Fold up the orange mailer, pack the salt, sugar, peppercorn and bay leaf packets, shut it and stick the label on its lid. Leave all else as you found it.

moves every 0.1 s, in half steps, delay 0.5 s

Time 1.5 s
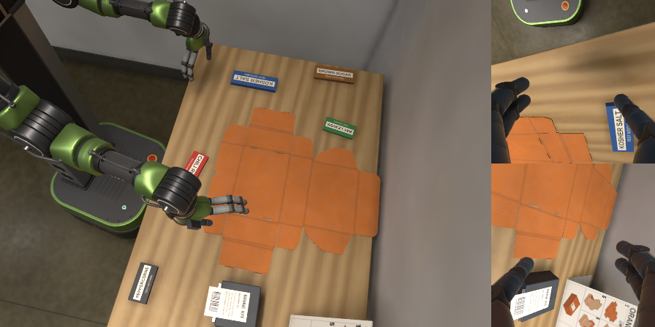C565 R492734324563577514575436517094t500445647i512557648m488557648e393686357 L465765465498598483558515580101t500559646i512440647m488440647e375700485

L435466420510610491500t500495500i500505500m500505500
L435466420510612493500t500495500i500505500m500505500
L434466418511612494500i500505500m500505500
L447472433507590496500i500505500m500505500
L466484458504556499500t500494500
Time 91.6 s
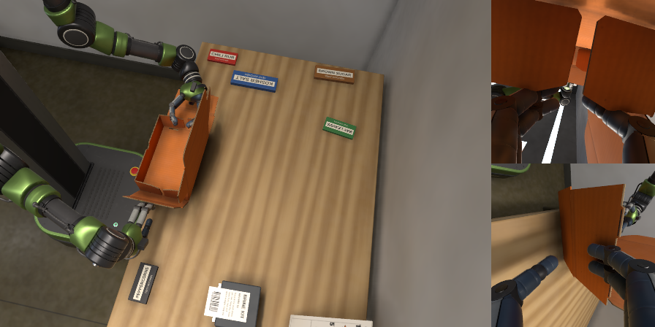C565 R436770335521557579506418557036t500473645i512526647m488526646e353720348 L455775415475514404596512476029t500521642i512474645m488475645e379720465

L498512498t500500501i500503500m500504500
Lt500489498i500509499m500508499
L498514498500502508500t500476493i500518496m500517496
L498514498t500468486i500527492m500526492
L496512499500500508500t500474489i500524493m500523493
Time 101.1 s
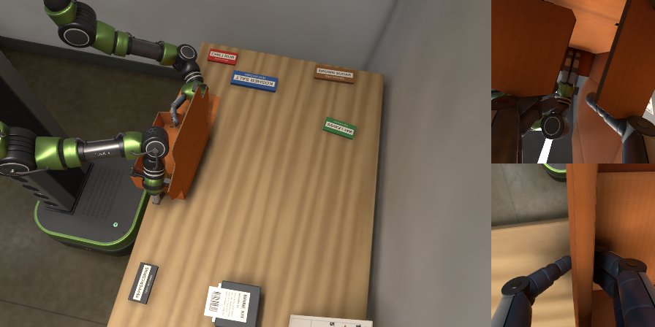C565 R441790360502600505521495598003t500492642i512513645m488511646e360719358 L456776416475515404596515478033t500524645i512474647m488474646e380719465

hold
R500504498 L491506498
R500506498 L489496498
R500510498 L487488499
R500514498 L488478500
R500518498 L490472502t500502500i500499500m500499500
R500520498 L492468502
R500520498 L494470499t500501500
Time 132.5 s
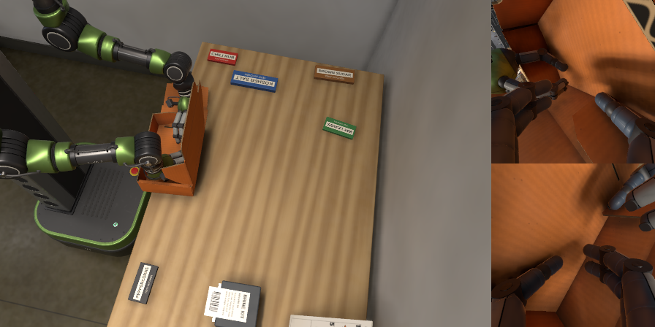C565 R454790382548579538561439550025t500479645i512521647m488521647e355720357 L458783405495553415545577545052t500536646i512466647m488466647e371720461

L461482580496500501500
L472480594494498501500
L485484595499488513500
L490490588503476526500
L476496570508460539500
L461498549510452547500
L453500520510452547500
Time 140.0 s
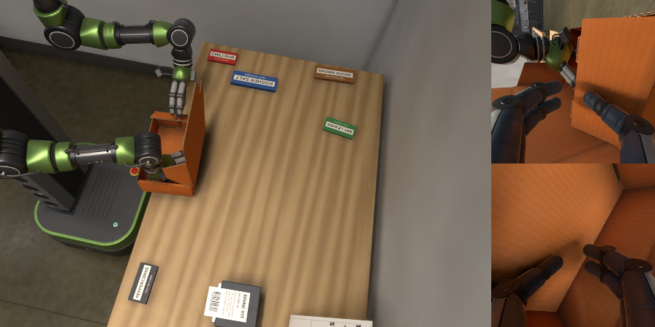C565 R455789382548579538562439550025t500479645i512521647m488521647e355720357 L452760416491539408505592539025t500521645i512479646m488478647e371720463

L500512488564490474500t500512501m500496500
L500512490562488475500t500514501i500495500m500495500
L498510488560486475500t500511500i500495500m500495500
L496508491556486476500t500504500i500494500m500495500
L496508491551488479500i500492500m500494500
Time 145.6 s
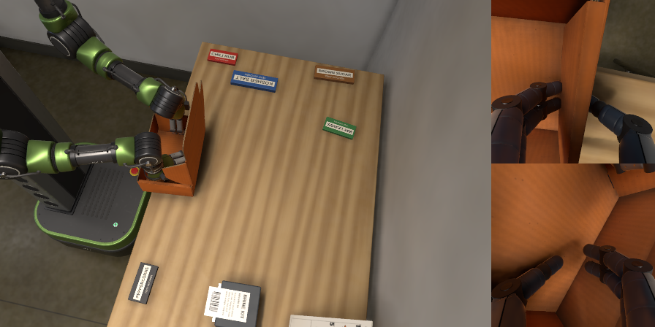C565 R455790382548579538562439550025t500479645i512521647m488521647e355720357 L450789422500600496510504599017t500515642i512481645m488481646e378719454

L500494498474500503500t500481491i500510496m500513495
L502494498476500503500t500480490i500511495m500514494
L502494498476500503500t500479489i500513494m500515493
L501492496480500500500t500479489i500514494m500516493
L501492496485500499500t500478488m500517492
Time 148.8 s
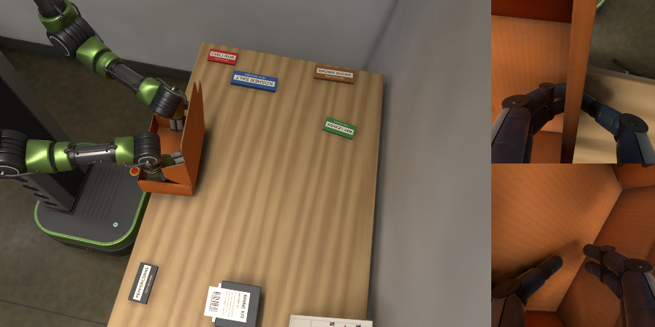C565 R455789382548579538561439550025t500478645i512521647m488521647e355720357 L450790423500600496510504599002t500510641i512490644m488490644e378719454

Rt500467503 L502506500t500501500i500499500m500499500
Rt500467503 L502500498m500501500
Rt500467503 L502488498i500501500m500501500
L502480498i500500499m500500499
L502464498t500500499i500499499m500499499
Rt500468503 L500446500t500501499i500498499m500498499
L500420500i500498500m500498500
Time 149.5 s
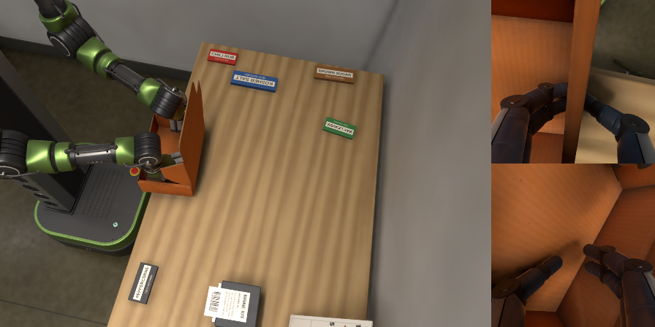C565 R455789382548579538561439550025t500478645i512521647m488521647e355720357 L450791423500600496510504599006t500512642i512489644m488489645e378719454

L500402502498502500500t500504500i500495501m500494501
L501396514484510499500t500508503i500493503m500492502
L502406530467520499500t500510504i500491503m500490502
L506428548446532497500t500509503i500491502m500491501
L511452561431542492500t500507502i500493501m500493501
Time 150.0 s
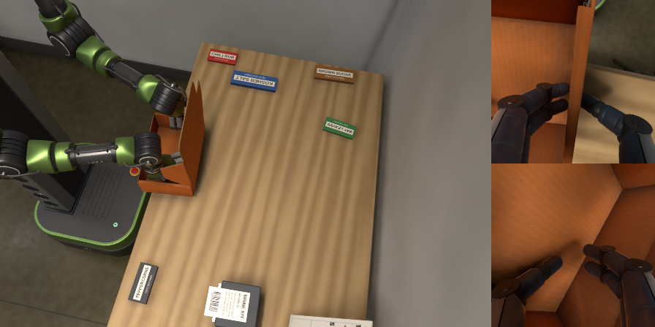C565 R455789382548579538562439550025t500478645i512521647m488521647e355720357 L450784423500600496510504599009t500514641i512487643m488487644e377719454

L521468563423548485500t500506501i500493501m500494501
L533476561421552475500t500505501
Rt500469503 L544478554424552469500t500505500i500494500m500495500
L555482548429548464500t500504500
L575490536439540462500
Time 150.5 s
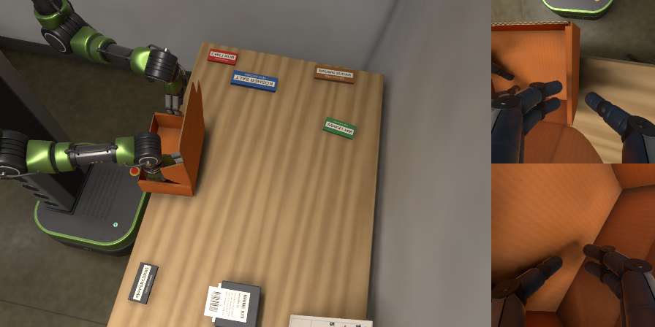C565 R455789382548579538562439550025t500478645i512521647m488521647e355720357 L451766427499597476522524595030t500524645i512477646m488477646e372720459

L590496520450532464500
L593502495461522469500m500499500
L580504471470514476500
L547502443482508483500
L514500428
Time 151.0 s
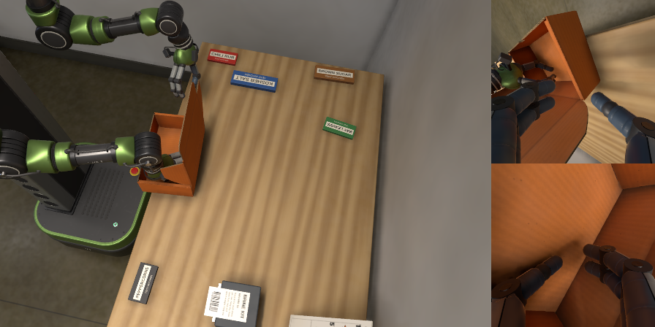C565 R455789382548579538561439550025t500478645i512521647m488521647e355720357 L458761438496572430558559557044t500531645i512470647m488470647e365721463

L496500440
Rt500470503
hold
Lm500501500
hold
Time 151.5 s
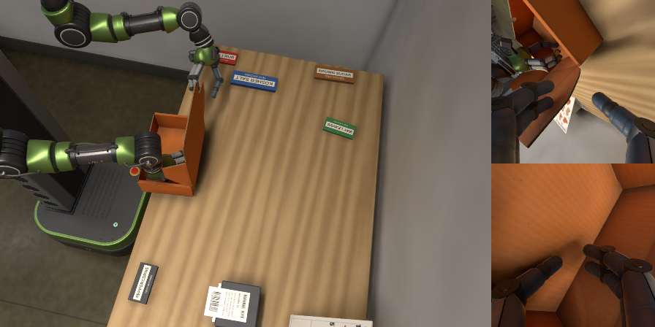C565 R455789382547580538562439550025t500478645i512521647m488521647e355720357 L474761434497554416575557533046t500532645i512469646m488468647e377720465

hold
R491528498 L472498502500498508500
L444496504501496516500
R491528498 L422494496500494520500
L418494480502494518500
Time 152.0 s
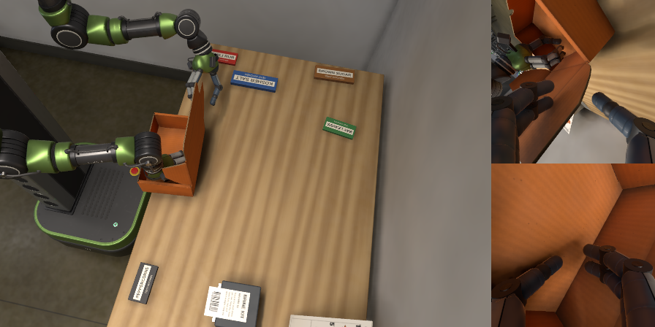C565 R455789382548579538562439550025t500478645i512521647m488521647e355720357 L473760428497553415576557533046t500532645i512469646m488468647e375720464

L428496458501492516500
Rt500470504 L442496438501492516500
L465496421501488522500t500496500
L490494412499486527500
L513496416500484529500t500494500
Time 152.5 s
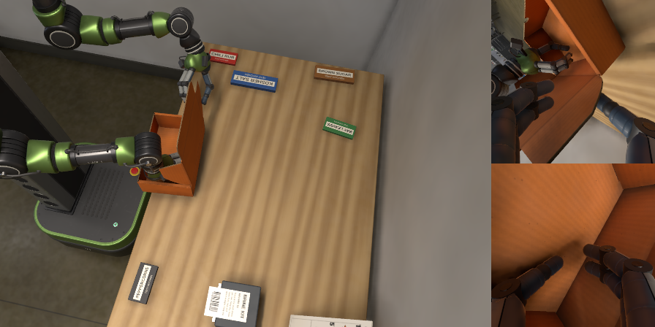C565 R455790382547580538562439550024t500479644i512521647m488521647e355720357 L464760428495553415570562535046t500533645i512469646m488469647e370721463

L530502418497486527500t500490499i500505499m500507499
L542506426497490523500i500506499m500511499
L551504440496494519500t500488498i500506499
L553502458t500489498m500512498
L549502471t500489498i500503499m500513498
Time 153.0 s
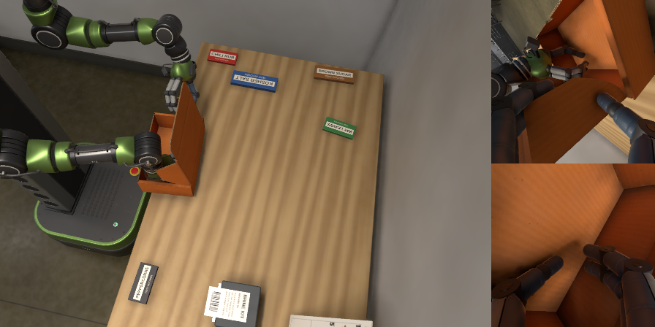C565 R454790382548580537562439551024t500479644i512521647m488521647e355720357 L456758417496555416558569543056t500540645i512468646m488465647e362721463

L536504478t500489499i500503500
L523504483t500489499m500514499
Lt500489499i500503500
Lt500488498m500516498
Lt500488498i500503499m500517498
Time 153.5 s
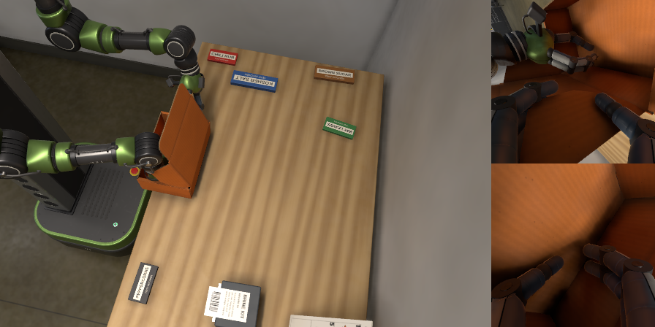C565 R455790382548579537561439550024t500480644i512521647m488521647e356720357 L463758407495555416542577548049t500535644i512474645m488464646e373720461

Lt500487498
Lt500489498
Rt500468504 L506502491497502495500t500492499i500498501m500514499
Lt500496499i500496501m500512499
Lt500499500i500494501m500510500
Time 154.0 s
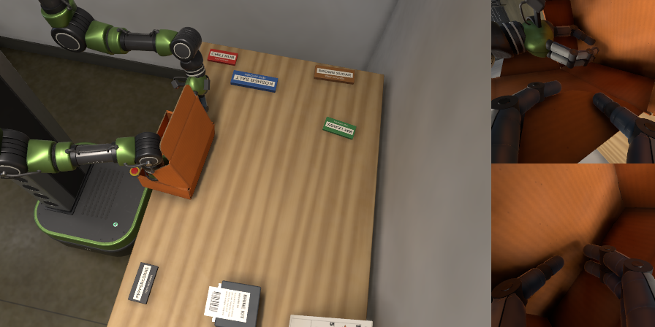C565 R455790382548579537561439550023t500480644i512521647m488521647e356720357 L466758406494554416542578547044t500533644i512478645m488464646e378720460

Lt500500501i500494501m500509500
L501502494t500500501m500508500
L475502507498506488500t500499500i500499500m500510499
L448502523496510482500t500496499i500502499m500511499
L434502548497516474500
Rt500467504 L437502570496520470500t500493499i500503500m500508499
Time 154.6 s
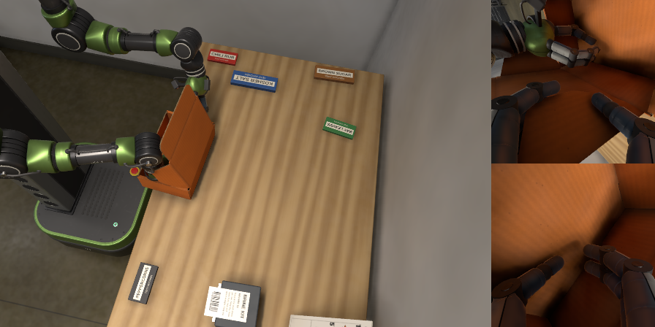C565 R455790382548579537561439550023t500480644i512521647m488521647e355720357 L466758405494554416541578547044t500531644i512475645m488464646e378720460

L448504593496520470500t500496500m500505500
L458508603497516474500i500498501m500499501
L474506579498510482500t500505501i500493501m500493501
L487504544t500505501
Rt500466503
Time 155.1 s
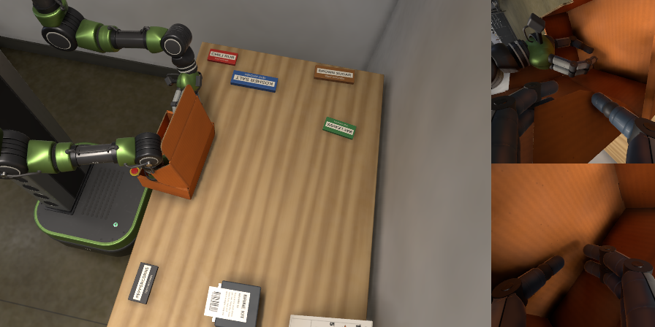C565 R455790382548579538561439550023t500481644i512521647m488521647e355720357 L459758410494553416550574544040t500530644i512474645m488473646e370721462

Li500498500
hold
Rt500465503
hold
hold
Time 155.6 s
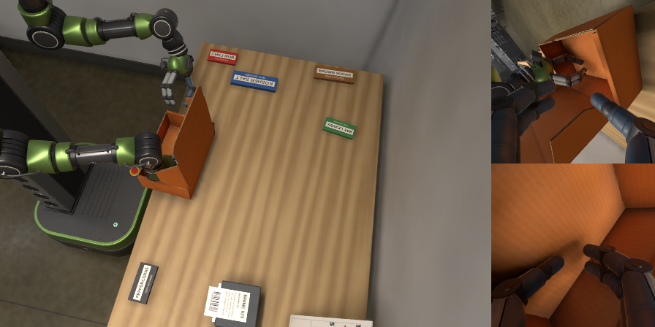C565 R455790382548579538561439550023t500480644i512521647m488521647e355720357 L452759426495553415564567538044t500531645i512470646m488470646e358721463

L498500500
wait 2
R494512499
R504498499
R525496495500506502500t500465503
R549502488500512500500
R567508480502516498500t500473501
R581514477501516496500t500478501
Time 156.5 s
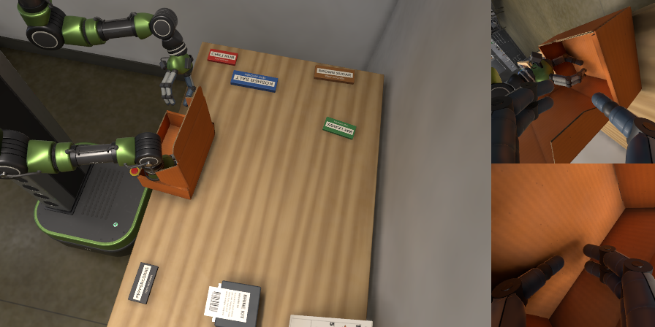C565 R455790382548579538561439550023t500480644i512521647m488521647e355720357 L452759426495553415564567538046t500532645i512469646m488469646e358721463

R587518476503516495500t500483501
R589518477503516495500t500487502
R590518479503518493500t500505499i500493498m500493498
R588518480503518493500t500523493i500484494m500484494
R588516482503518493500t500535485i500477490m500476490
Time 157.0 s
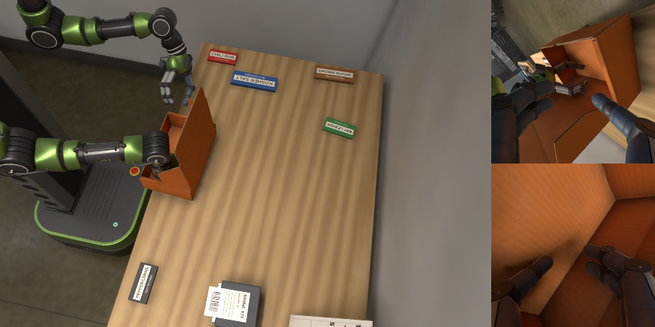C565 R462787381549579535565439546038t500465647i512521647m488521647e361719357 L451759426495553415564567538046t500532645i512469646m488469646e358721463

R586506482503518493500t500527488i500484493m500484493
R582496481501518494500t500493504i500514504m500515505
R576494482501516494500t500485508i500519507
R578494482501516494500t500484508m500518506
R576496482501516496500
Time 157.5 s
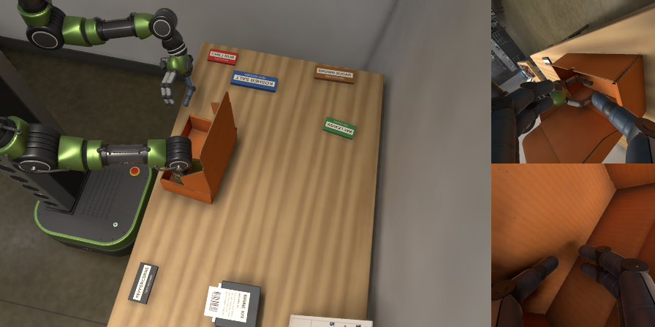C565 R480789377555578530569438537016t500478643i512511644m488511644e377714358 L452760426495553415564567538046t500532645i512469646m488469646e358721463

R562498485502514498500
R541498490m500501500
R519498494500506500500
hold
hold
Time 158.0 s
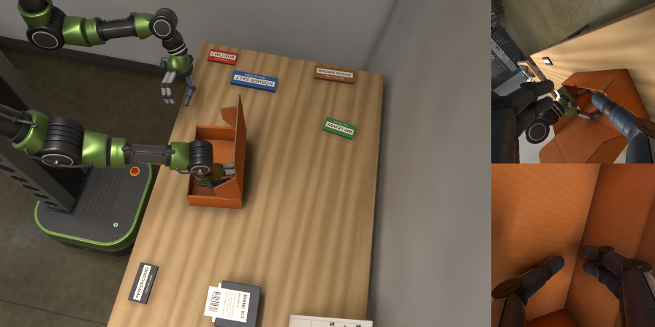C565 R497789373561575524570434528023t500480644i512520646m488520646e393705359 L452759426495553415564567538046t500532645i512469646m488469646e357721463

hold
R498498500
hold
hold
hold
